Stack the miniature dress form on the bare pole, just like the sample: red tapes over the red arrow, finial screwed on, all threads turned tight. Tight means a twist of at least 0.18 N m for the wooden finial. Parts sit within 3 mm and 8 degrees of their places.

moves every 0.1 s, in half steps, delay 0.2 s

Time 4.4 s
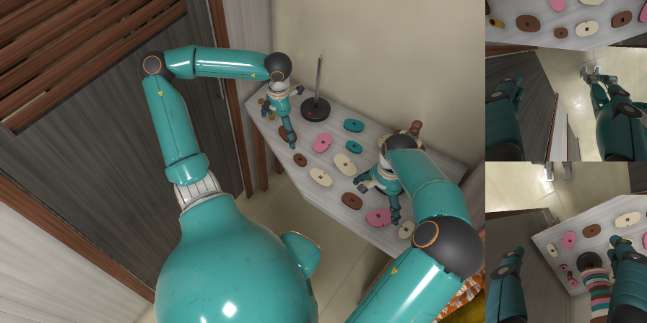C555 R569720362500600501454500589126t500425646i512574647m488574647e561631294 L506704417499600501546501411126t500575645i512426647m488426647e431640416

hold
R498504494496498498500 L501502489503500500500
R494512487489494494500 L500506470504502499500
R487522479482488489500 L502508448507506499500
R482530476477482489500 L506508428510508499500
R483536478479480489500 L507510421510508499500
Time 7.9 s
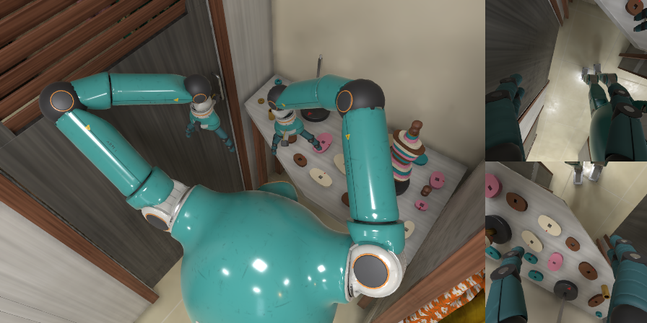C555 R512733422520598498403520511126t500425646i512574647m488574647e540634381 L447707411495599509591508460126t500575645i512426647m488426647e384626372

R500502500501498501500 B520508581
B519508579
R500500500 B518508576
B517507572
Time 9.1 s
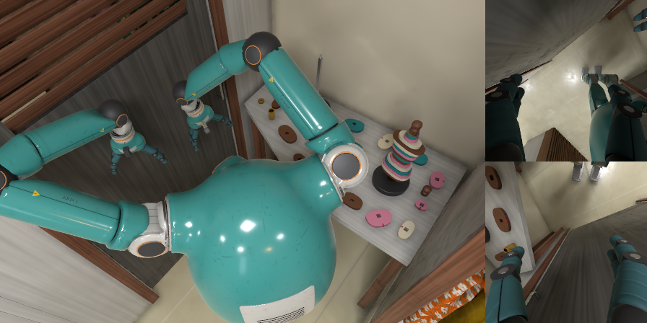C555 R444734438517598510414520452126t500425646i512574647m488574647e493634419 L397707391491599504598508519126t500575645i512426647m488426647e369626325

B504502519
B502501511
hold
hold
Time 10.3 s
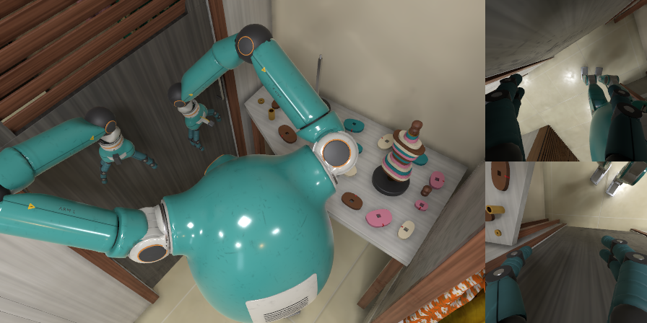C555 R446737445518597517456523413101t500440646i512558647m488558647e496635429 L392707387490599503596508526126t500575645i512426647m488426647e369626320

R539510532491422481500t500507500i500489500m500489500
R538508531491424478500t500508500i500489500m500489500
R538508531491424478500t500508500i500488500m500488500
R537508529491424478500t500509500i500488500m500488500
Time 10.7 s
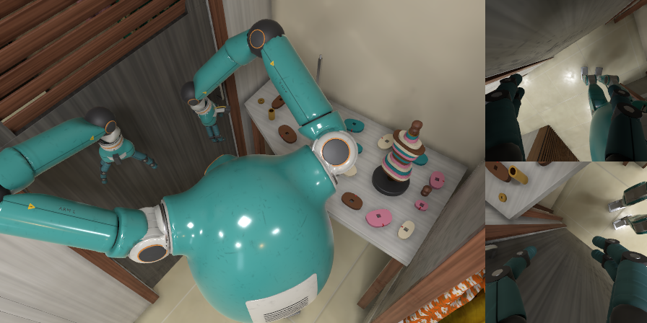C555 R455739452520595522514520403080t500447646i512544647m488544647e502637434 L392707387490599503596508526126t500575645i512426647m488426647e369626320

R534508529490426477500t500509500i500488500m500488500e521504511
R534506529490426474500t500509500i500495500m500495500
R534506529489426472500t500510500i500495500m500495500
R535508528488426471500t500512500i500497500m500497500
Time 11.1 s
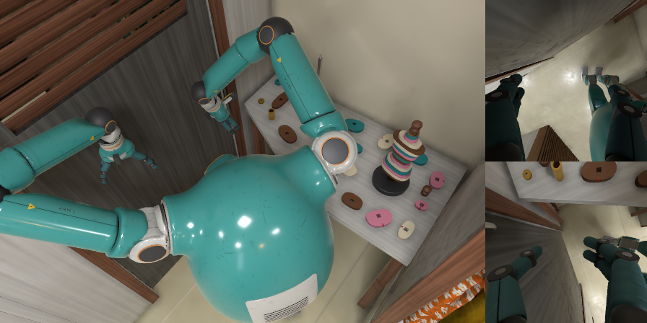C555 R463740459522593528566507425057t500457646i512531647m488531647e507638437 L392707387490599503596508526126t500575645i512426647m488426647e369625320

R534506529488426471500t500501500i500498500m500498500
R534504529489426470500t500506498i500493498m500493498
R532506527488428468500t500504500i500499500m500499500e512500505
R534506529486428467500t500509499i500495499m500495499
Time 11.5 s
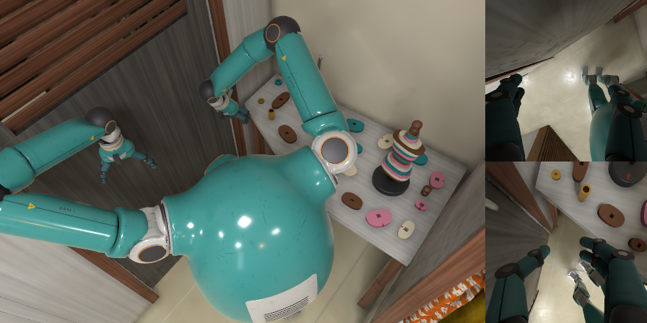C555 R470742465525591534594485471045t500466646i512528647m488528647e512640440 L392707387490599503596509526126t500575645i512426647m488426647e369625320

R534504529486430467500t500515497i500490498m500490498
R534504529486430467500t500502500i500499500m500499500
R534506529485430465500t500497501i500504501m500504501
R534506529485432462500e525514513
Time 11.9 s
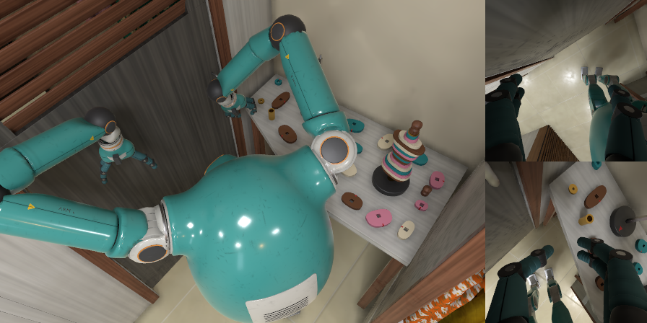C555 R477743472527587540589461523026t500477644i512521645m488521645e516640441 L392707387490599503596508526126t500575645i512426647m488426647e369626320

R534504529485432462500e525514513
R535506530484432461500t500499500e523510511
R536508532483432459500e529518514
R536508532484434458500e530520513
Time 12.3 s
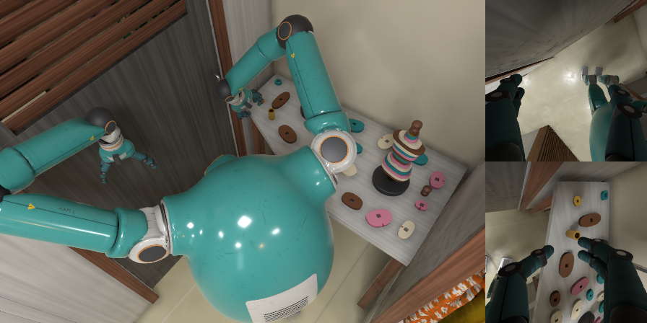C555 R484744478529584546552446566037t500472646i512526647m488526647e521643444 L392707387490599503596508526126t500575645i512426647m488426647e369626320

R539510532484436458500e533524513
R541516531483436457500e530524513
R541524531481436455500e532530515
R539528529483438457500e529534514
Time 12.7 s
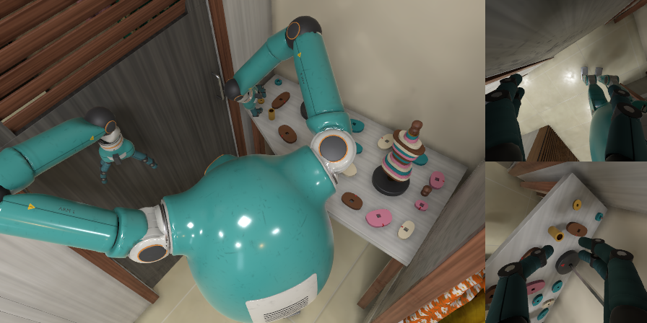C555 R493746485532580551497447585038t500472645i512527647m488527647e528648447 L392707387490599504596508526126t500575645i512426647m488426647e369626320

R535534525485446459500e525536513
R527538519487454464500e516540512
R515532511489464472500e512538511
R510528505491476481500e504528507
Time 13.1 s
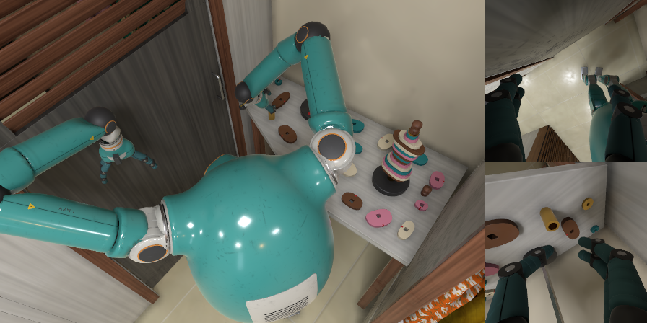C555 R501752491534576556448466578038t500472645i512527647m488527647e533656450 L392707387490599503596508526126t500575645i512426647m488426647e369626320

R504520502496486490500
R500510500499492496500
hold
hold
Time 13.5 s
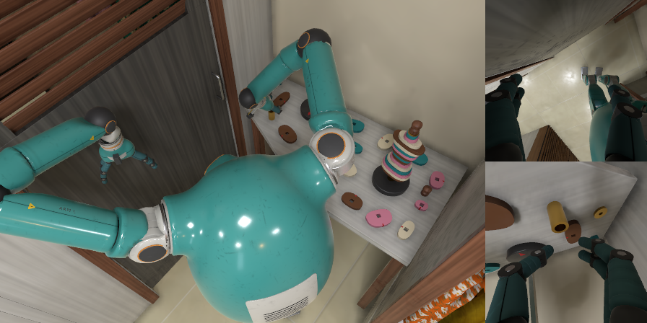C555 R502757493534574558432477569038t500472645i512527647m488527647e533660451 L392707387490599503596509526126t500575645i512426647m488426647e369626320

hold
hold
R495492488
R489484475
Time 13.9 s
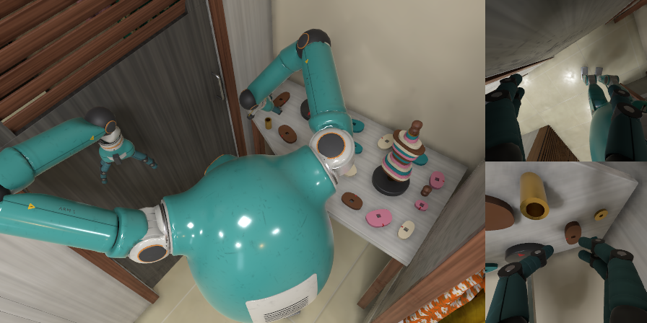C555 R502758492534574558431477569038t500472645i512527647m488527647e533660451 L392707387490599503596508526126t500575645i512426647m488426647e369626320

R485476468
R486478467
R490486477
hold
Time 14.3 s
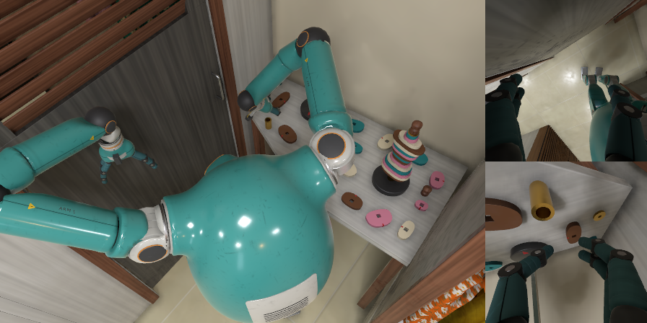C555 R500754487533574558431477569038t500472645i512527647m488527647e532656450 L392707387490599503596509526126t500575645i512426647m488426647e369626320

R500504497
R499508499
R499516499
R499522499
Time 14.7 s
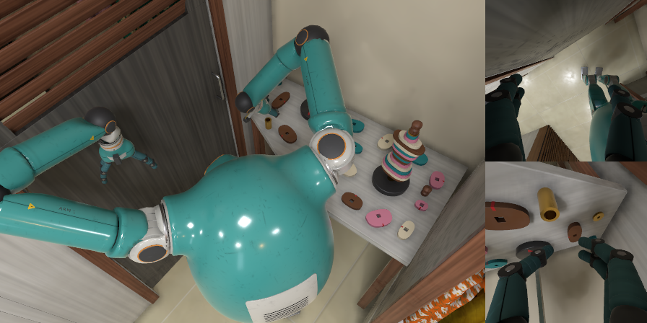C555 R499753485534574558431477569038t500472645i512527647m488527647e531656450 L392707387490599503596509526126t500575645i512426647m488426647e369626320

R500518497
R500510500
hold
hold
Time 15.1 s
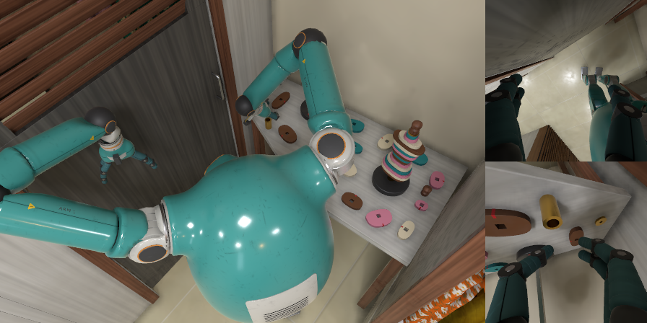C555 R499757485534574558431477569038t500472645i512527647m488527647e530659451 L392707387490599503596509526126t500575645i512426647m488426647e369626320

hold
R496490490
R491482478
R490480474
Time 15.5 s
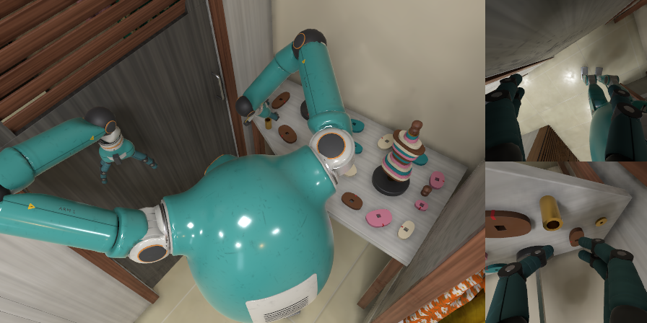C555 R499757484534574558431477569038t500472645i512527647m488527647e530659450 L392707387490599503596508526126t500575645i512426647m488426647e369626320

R494482478
R496490487
hold
R499504499
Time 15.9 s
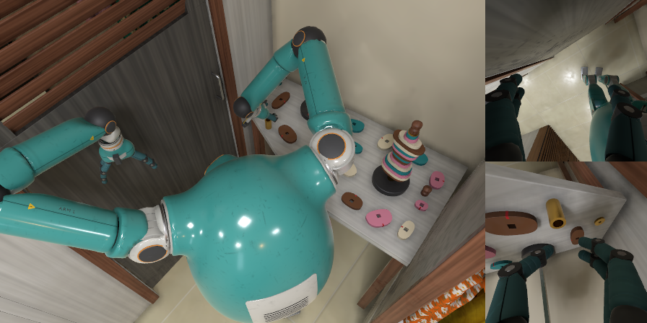C555 R497753480533574558431477569038t500472645i512527647m488527647e529656450 L392707387490599503596508526126t500575645i512426647m488426647e369626320

R499506499
R499514499
R499522499
R500520497
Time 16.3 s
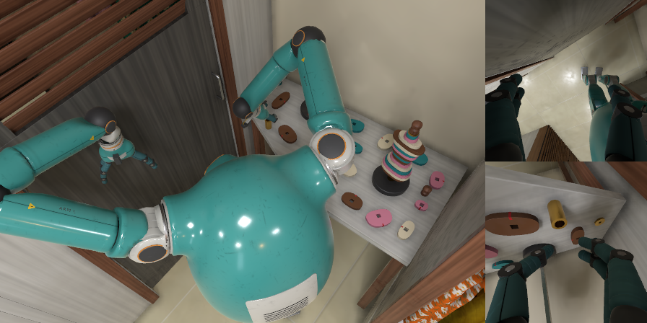C555 R497754479534574558431477569038t500472645i512527647m488527647e529657450 L392707387490599503596509526126t500575645i512426647m488426647e369626320

R500512500
hold
hold
hold
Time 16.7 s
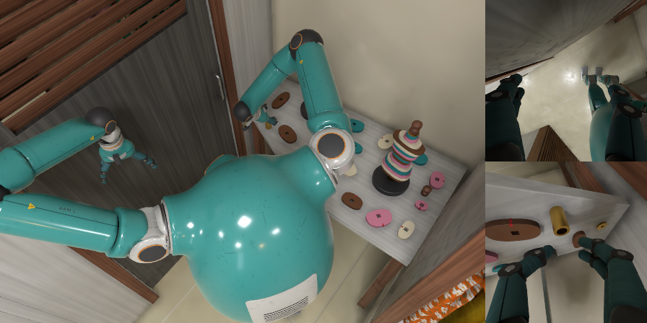C555 R497758479534574558431477569038t500472645i512527647m488527647e528659450 L392707387490599503596509526126t500575645i512426647m488426647e369626320

R500512500
R500524500
R500532500
R499530501t500504500i500496500m500496500
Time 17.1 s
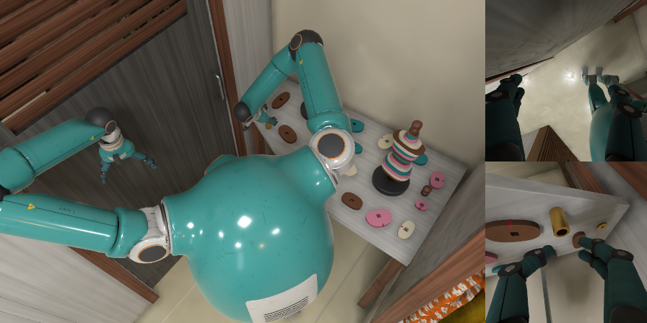C555 R497759479534574558431477569038t500472645i512527647m488527647e527661451 L392707387490599503596508526126t500575645i512426647m488426647e369626320

R500524500t500512500i500488500m500488500
R500516500i500488500m500488500
R500510500t500503499i500497499m500497499
Rt500508496i500493497m500494497
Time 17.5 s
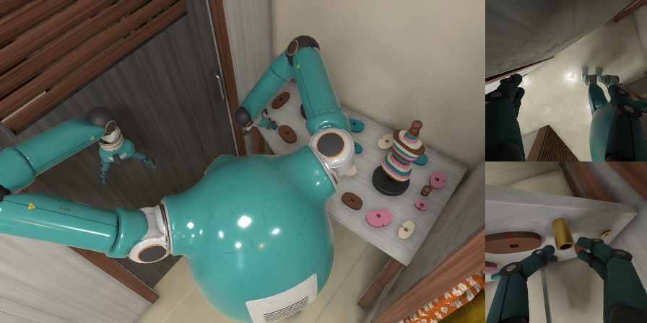C555 R497765479534574558431477569025t500478646i512521647m488521647e526665451 L392707387490599503596509526126t500575645i512426647m488426647e369626320

R499504499t500515493i500487494m500490495
Rt500519492i500483494m500487495
Ri500483494
Ri500480493
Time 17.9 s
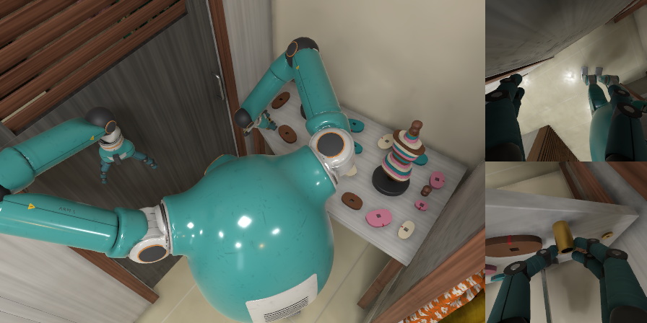C555 R497766479534574558431477569016t500483644i512520646m488511644e525666451 L392707387490599503596508526126t500575645i512426647m488426647e369626320

Rt500516494i500478492m500497500
R500498500
R501482501
R503460503t500516493i500476491m500497500
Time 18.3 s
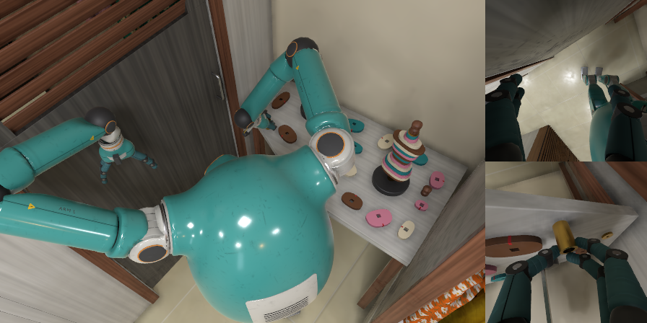C555 R497766479534574558431477569012t500485644i512521647m488507642e525666451 L392707387490599503596509526126t500575645i512426647m488426647e369626320

R510434505
R518418505499502501500
R530408513500508503500
R543404518500514503500
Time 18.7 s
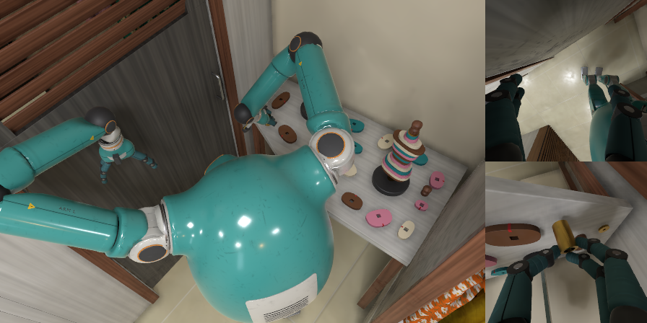C555 R498756480533574558431477569011t500485644i512521647m488506643e531656450 L392707387490599503596508526126t500575645i512426647m488426647e369626320

R550402520500516503500
R554402519500518503500
R554402516499520501500e560444465
R556402515500522500500e553450463
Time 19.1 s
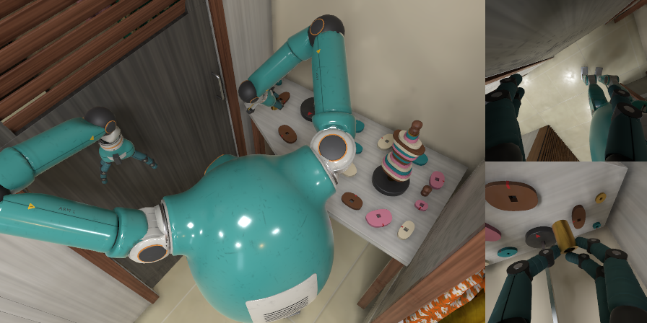C555 R508735483537575555439475575011t500485644i512521647m488506643e546642444 L392707387490599503596508526126t500575645i512426647m488426647e369626320

R552400516500522500500e547458463
R547400517499522499500
R550404520499522499500
R558410523499522499500
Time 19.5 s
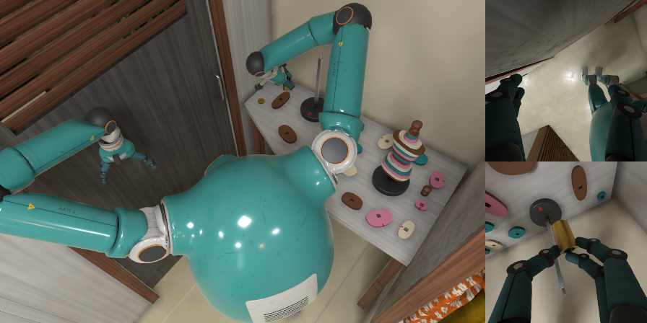C555 R520714487544576548452475584011t500485644i512521647m488506643e557633436 L392707387490599504596508526126t500575645i512426647m488426647e369625320

R569414527500522497500
R576426526500520497500
R582434526500516497500t500515494i500475490m500499500
R579444526502514496500e533492476
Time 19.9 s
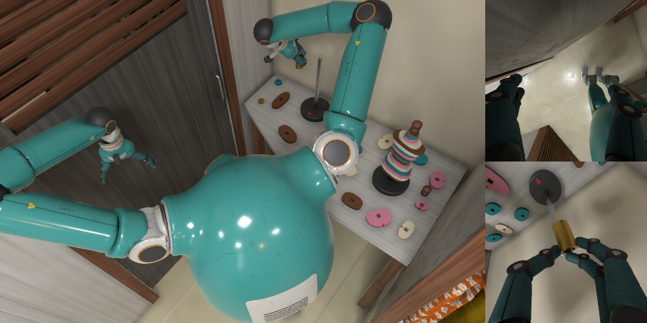C555 R533695492552576539465476591011t500485644i512521647m488506643e566630431 L392707387490599503596508526126t500575645i512426647m488426647e369625320

R552466516
R518488505500504497500
hold
Rt500514494i500477490m500501500
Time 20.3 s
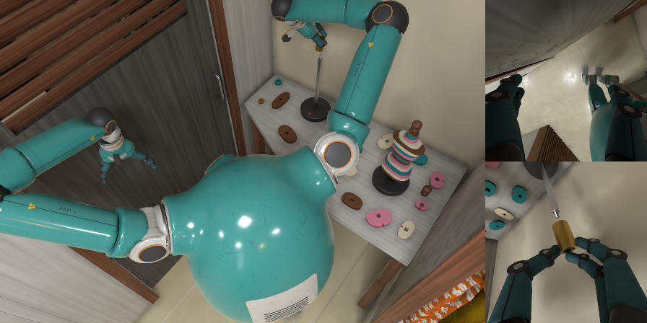C555 R547685496556575535473477593011t500485644i512520647m488506643e570629428 L392707387490599503596509526126t500575645i512426647m488426647e368626320

R500500500
Rt500513495i500477491m500501501
hold
hold
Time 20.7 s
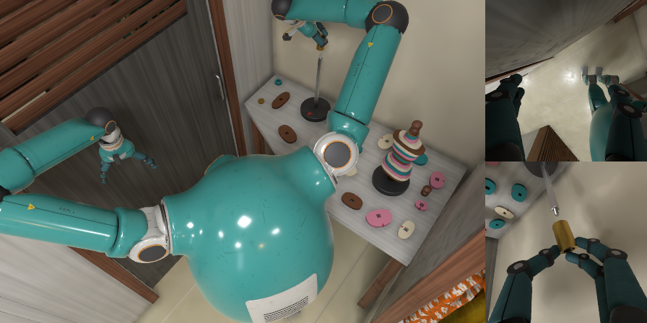C555 R547685496557575535473477593011t500485644i512520647m488506643e570629428 L392707387490599503596509526126t500575645i512426647m488426647e369626320

hold
hold
R499500501t500513495i500479492m500502501
Rt500512495m500503501
hold
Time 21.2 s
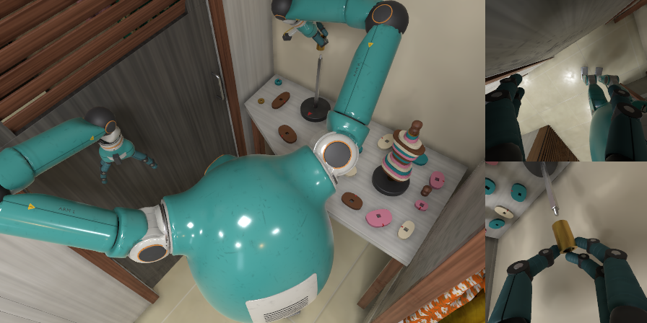C555 R547685496557574535473477593012t500484645i512520647m488506643e570629428 L392707387490599503596509526126t500575645i512426647m488426647e369626320

Rt500511496
hold
R499502499t500512495i500479491m500501500
R501510499506500495500
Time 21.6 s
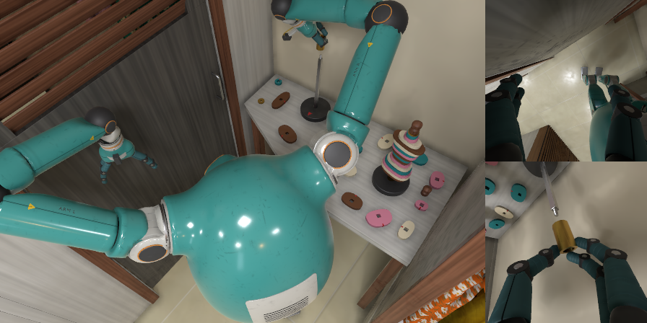C555 R547685496557574535473477593013t500484645i512520647m488508644e570629428 L392707387490599503596509526126t500575645i512426647m488426647e369626320

R504520496512500492500
R504530496512500492500
R503534497507500493500t500513495i500479491m500499500
R500532500
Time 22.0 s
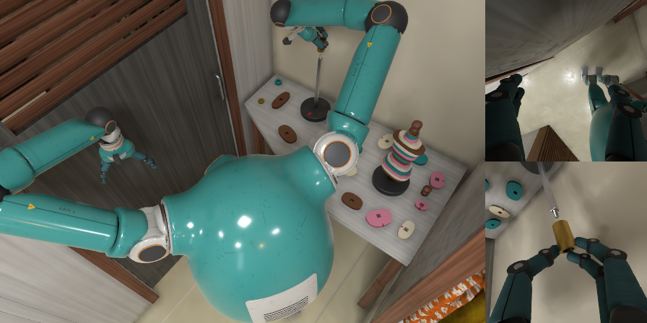C555 R547689495560570539472472592013t500484645i512520647m488508644e570630429 L392707387490599503596509526126t500575645i512426647m488426647e369626320

R500522500i500478491e505516509
R500518500e507516507
R500518500e507516507
R500518500e502510506
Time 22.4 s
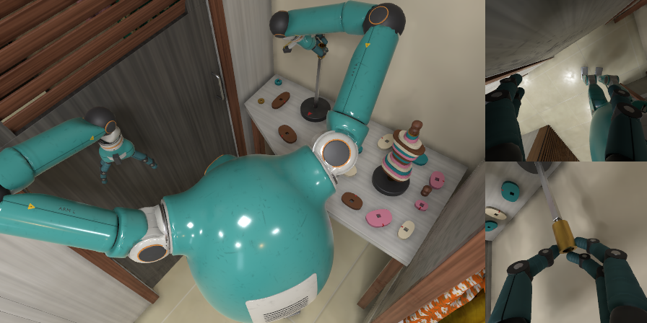C555 R548695496561568540472471592013t500484645i512520647m488507644e570633431 L392707387490599503596509526126t500575645i512426647m488426647e369625320

R500522500
R500526500
R500540500t500512496i500480492m500497499
R500560500
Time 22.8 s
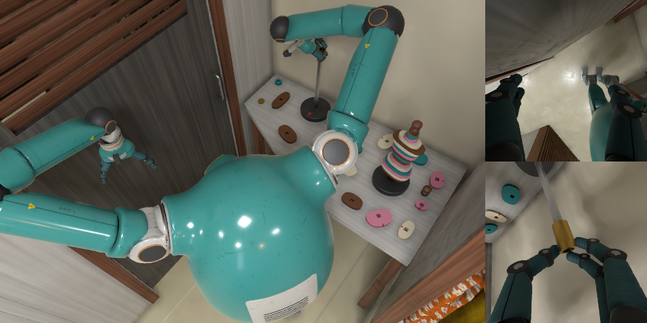C555 R547699496561568540472471592013t500484645i512520647m488507644e570635432 L392707387490599503596509526126t500575645i512426647m488426647e369626320

R500578500
R500592500e494546529
R500602500t500510496i500483494m500500499
R500608500m500499499
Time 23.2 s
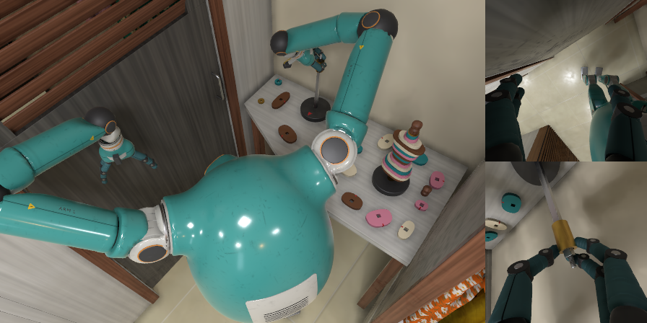C555 R547715496561568540472472592012t500484645i512520647m488507644e568642437 L392707387490599503596508526126t500575645i512426647m488426647e369626320

R499606499t500509496i500484494
R500606500i500482493m500498499
R500604500t500510496m500497499
R500598500t500512495i500481492m500496498
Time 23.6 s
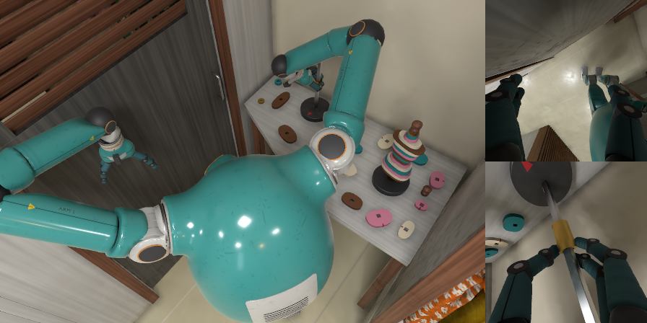C555 R547738496561568540472472592013t500483645i512520647m488508643e564653444 L392707387490599503596509526126t500575645i512426647m488426647e369626320

R499584499t500514495i500480492m500495498
R499562499
R500540500t500514494i500479492
R499522499
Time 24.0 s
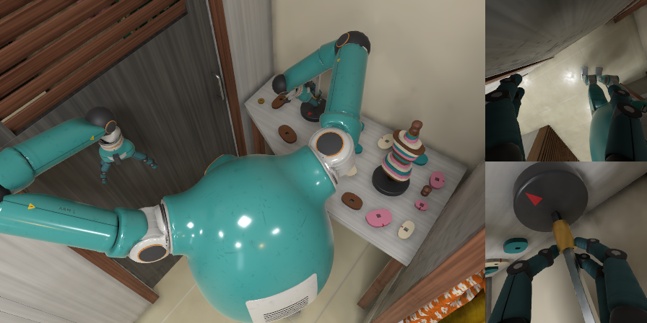C555 R547757496561568540472472592012t500484645i512519647m488507643e559664449 L392707387490599503596509526126t500575645i512426647m488426647e369626320

R499514499
R500508500
R500504500t500513495i500480492
hold
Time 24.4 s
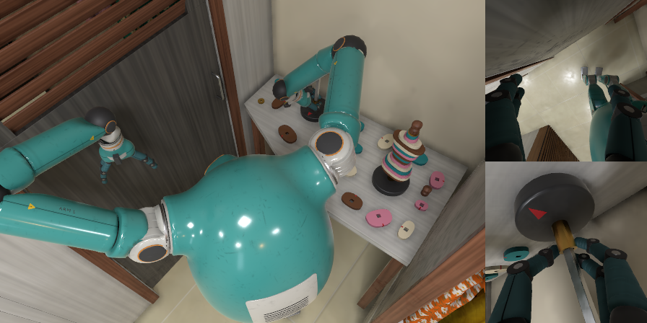C555 R547760496561568540472472592012t500484645i512519647m488506643e558666449 L392707387490599503596509526126t500575645i512426647m488426647e369626320

hold
Rt500507498i500489497m500498499
R499502499t500500499i500499500m500499500
Rt500498500i500501500m500502500
R497500500t500499500m500501500
R492490497500506503500t500499500i500501499m500502500
R481476493498512504500t500498500i500502499m500503500
R462464491497524505500t500488500i500511499m500517501
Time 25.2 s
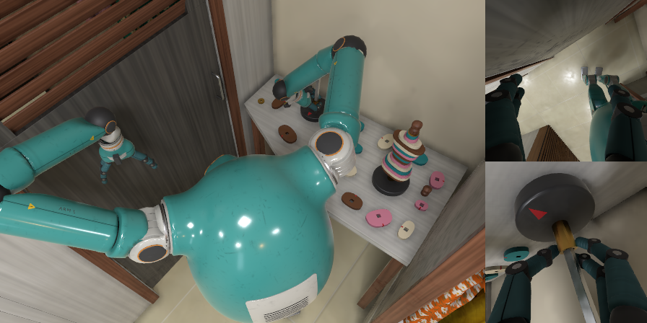C555 R547760496561569540472472592016t500482645i512522647m488508643e558666449 L392707387490599503596509526126t500575645i512426647m488426647e369626320

R443464487495534510500t500476500i500519500m500527501
R426476486492546512500t500476500i500521500m500529499
R423490486492558512500t500484500i500513500
R428500476489564512500t500494500m500510500
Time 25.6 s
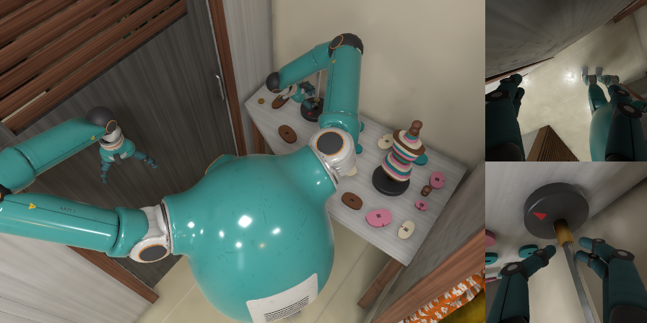C555 R539754493563573525493473596048t500466645i512534647m488530646e551665451 L392707387490599503596509526126t500575645i512426647m488426647e369626320

R438502464491564511500i500501500m500501501
R450502450492566509500e471518504
R461506438494566508500e490514501
R469512432495564507500
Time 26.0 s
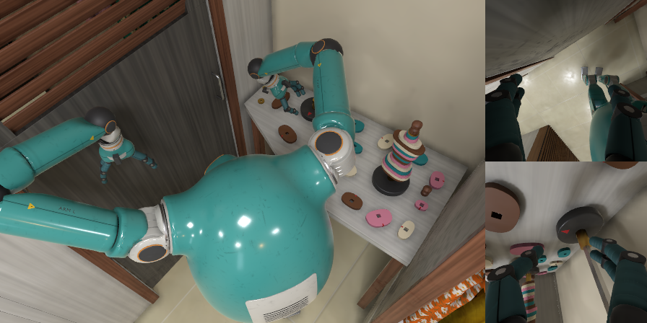C555 R524754486560579490540481590070t500456645i512543647m488545646e541671453 L392707387490599503596509526126t500575645i512426647m488426647e369626320

R474520432494560505500m500499500
R480530445494550502500
R482534465496534501500
R488532481499520501500
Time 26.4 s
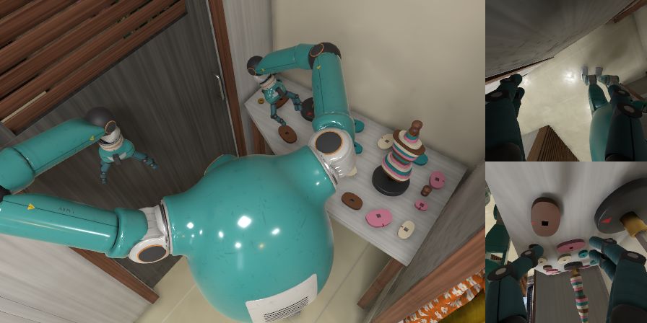C555 R517757471545581462576488563070t500456645i512543647m488543647e543675453 L392707387490599503596508526126t500575645i512426647m488426647e369626320

R493528493499510501500
R497520497500504500500
R500512500500502500500
hold
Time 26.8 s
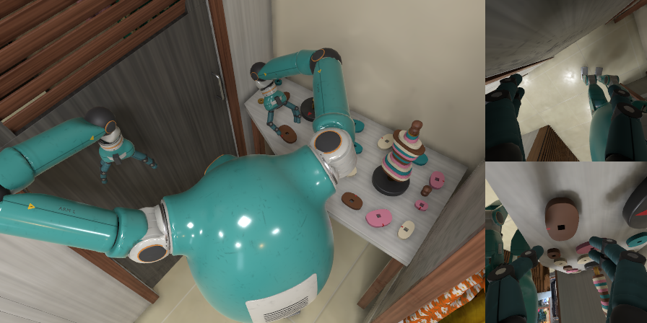C555 R515764467539580455584489552070t500456645i512543647m488543647e543679453 L392707387490599503596509526126t500575645i512426647m488426647e369626320

hold
hold
R501512499
R501526499
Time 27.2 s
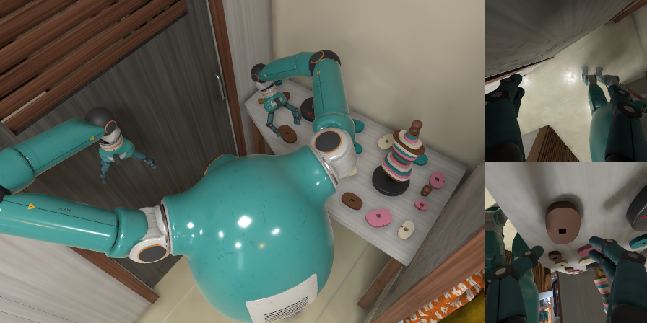C555 R515765467538580455585489552070t500456645i512543647m488543647e543680453 L392707387490599503596508526126t500575645i512426647m488426647e369626320

R500532500
R500532500t500504500i500496500m500496500
R500524500t500512500i500488500m500488500
R500516500t500512500i500488500m500488500
